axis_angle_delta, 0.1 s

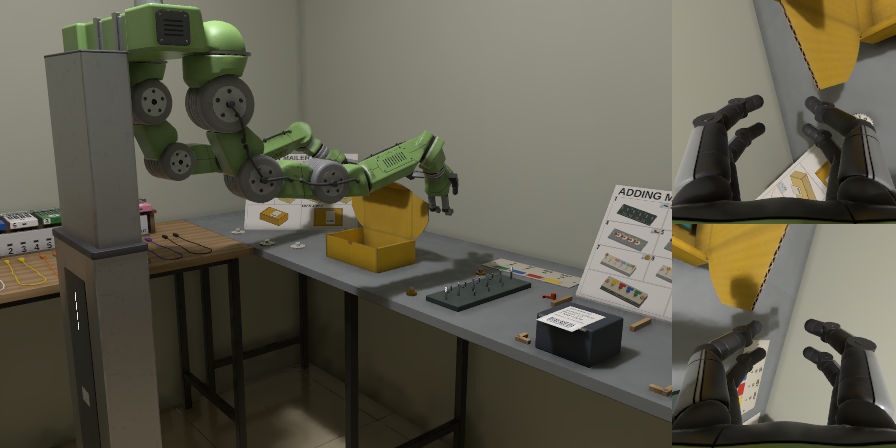R 795 -194 197, 70 32 -64, 59 27 77, 46, tips 18 -31 147, 18 31 146, -18 31 146, -18 -31 147. L 798 189 199, 69 -33 -65, -58 28 -76, 45, tips 18 31 147, 18 -31 147, -18 -31 146, -18 31 147. Base. Camera -525 -1314 510, 62 76 -22, 77 -63 -1

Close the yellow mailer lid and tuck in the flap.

right position: -0.4 1.1 0.1; rotation: -0.13 -0.88 -0.46 0.3; gripper: 4.7; thumb: 0.0 0.0 0.0; index: 0.0 0.0 0.0; middle: 0.0 0.0 0.0; ring: 0.0 0.0 -0.1
left position: -0.6 -1.2 0.0; rotation: -0.20 -0.94 0.29 0.2; gripper: 4.6; thumb: 0.0 0.0 0.0; index: 0.0 -0.1 0.0; middle: 0.0 -0.1 0.0; ring: 0.0 0.0 0.0
base: 0.0 0.0 0.0
